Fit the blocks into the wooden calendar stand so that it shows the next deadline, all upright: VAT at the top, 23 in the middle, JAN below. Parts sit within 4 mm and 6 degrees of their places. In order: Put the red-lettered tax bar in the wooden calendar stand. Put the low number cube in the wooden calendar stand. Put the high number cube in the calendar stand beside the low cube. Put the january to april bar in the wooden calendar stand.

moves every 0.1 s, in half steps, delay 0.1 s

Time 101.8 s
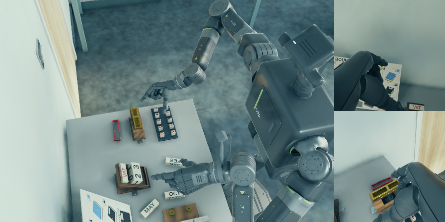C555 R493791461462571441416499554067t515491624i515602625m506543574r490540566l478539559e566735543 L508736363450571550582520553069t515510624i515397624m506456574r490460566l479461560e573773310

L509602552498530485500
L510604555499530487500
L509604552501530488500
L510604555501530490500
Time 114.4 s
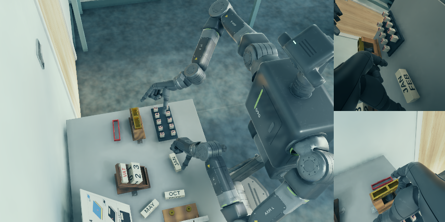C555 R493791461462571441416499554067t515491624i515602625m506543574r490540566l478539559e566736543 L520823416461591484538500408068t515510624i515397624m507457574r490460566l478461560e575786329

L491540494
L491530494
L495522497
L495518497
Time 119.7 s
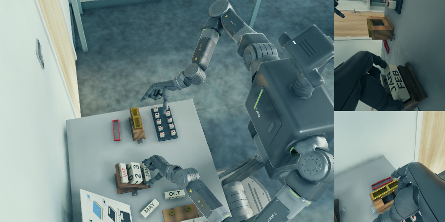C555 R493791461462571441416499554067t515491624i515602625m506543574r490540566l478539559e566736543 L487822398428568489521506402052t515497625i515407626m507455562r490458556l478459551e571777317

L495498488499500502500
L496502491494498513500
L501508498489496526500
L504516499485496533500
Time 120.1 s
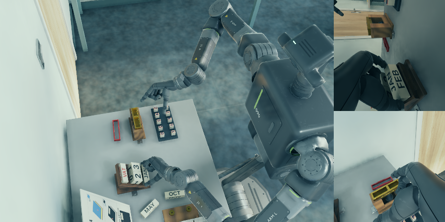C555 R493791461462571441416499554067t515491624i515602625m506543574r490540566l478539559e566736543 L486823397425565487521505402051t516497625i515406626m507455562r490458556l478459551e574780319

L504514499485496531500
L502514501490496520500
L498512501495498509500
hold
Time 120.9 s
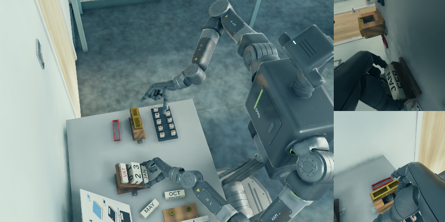C555 R493791461462571441416499554067t515491624i515602625m506543574r490540566l478539559e566736543 L486826397415549480523500403051t515497625i515406626m507455562r490458556l478459551e582788325

Lt501500500i501500500
Lt500501500i500499500
Lt500501500i500498500
Lt500501500i500498500
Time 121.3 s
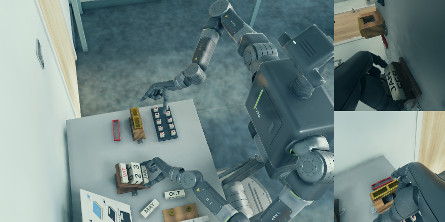C555 R493791461462571441416499554067t515491624i515602625m506543574r490540566l478539559e566736543 L486826397415549480523500403055t515499625i515405626m507455562r490458556l478459551e582788325

Lt500502500i500498500
Lt500509500i500493499m500501504r500500503l500500502
Lt500509499m500501506r500501504l500501503
Lr501503504l501502506
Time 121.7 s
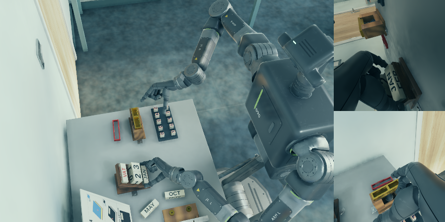C555 R493791461462571441416499554067t515491624i515602625m506543574r490540566l478539559e566736543 L486826397415549480523500403063t515505625i515399625m507455564r490458557l478459552e582788325

Lm500500506r500501505
Lm500500505l500500503
Lt500501500m499501505r500500504l500500502
Lr500500502l500500502
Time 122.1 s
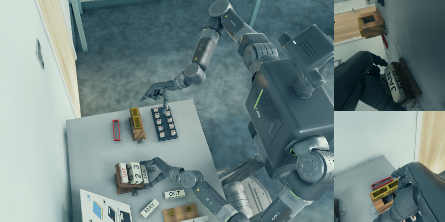C555 R493791461462571441416499554067t515491624i515602625m506543574r490540566l478539559e566736543 L486826397415549480523500403067t515509624i515397625m507456572r490459563l478460557e582788325

Lr500500502
Lm500500501r500500502
hold
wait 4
L508492500
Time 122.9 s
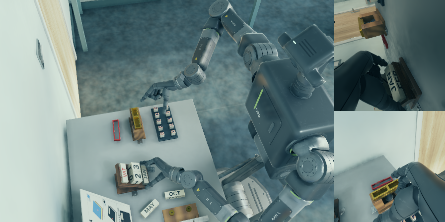C555 R493791461462571441416499554067t515491624i515602625m506543574r490540566l478539559e566736543 L486826397415549480523500403068t515510624i515397625m506457574r490460566l478460559e582788325

L520482503
L538466506e511496482
L555452511e516496478
L573444514e525500478
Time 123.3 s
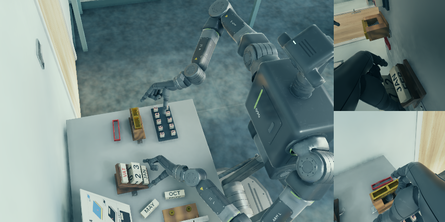C555 R493791461462571441416499554067t515491624i515602625m506543574r490540566l478539559e566736543 L492820399415549480523500403068t515510624i515397625m506457574r490460566l478460559e584787322

L585442517
L589442516
L583448514
L571456513
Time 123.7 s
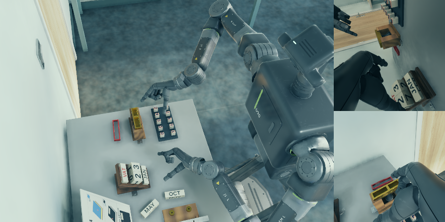C555 R493791461462571440416499554067t515491624i515602625m506543574r490540566l478539559e566736543 L508809402415549481523501403068t515510624i515397625m506457574r490460566l478460559e590788319

L558464509
L544472508
L532478504
L522486502
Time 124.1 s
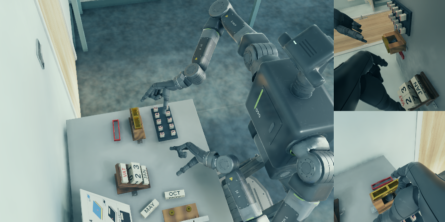C555 R493791461462571440416499554067t515491624i515602625m506543574r490540566l478539559e566736543 L518803404415549480523500403068t515510624i515397625m506457574r490460566l478460559e594790319

hold
L502498499
hold
hold
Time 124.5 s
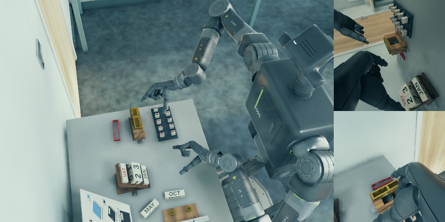C555 R493791461462571441416499554067t515491624i515602625m506543574r490540566l478539559e566736543 L520803404415549480523500403068t515510624i515397625m506457574r490460566l478460559e595790319

hold
hold
hold
L499500498
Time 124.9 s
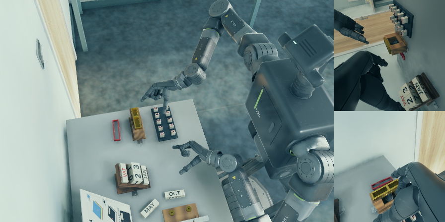C555 R493791461462571441416499554067t515491624i515602625m506543574r490540566l478539559e566736543 L519803404415549480523500403068t515510624i515397625m506457574r490460566l478460559e595790319

hold
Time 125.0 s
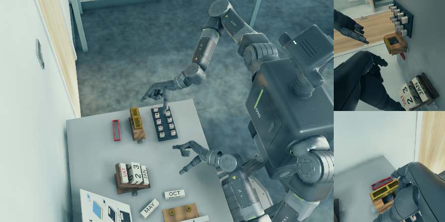C555 R493791461462571441416499554067t515491624i515602625m506543574r490540566l478539559e566736543 L519803404415549480523500403068t515510624i515397625m506457574r490460566l478460559e595790319

hold
hold
hold
hold
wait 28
done
